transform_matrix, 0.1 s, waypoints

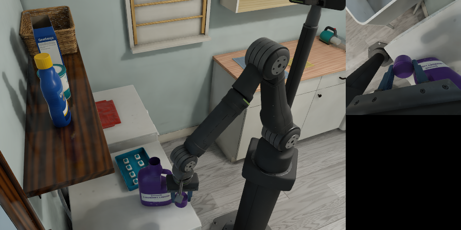R 382 -293 888, 0 -3 -100, 48 -88 2, 49. Camera 953 -85 1779, -72 -30 -63, -39 92 0
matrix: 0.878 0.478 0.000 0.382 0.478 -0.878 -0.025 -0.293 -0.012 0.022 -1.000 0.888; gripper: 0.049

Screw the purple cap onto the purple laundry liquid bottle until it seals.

matrix: 0.828 0.561 0.003 0.380 0.560 -0.827 -0.038 -0.296 -0.019 0.033 -0.999 0.905; gripper: 0.039
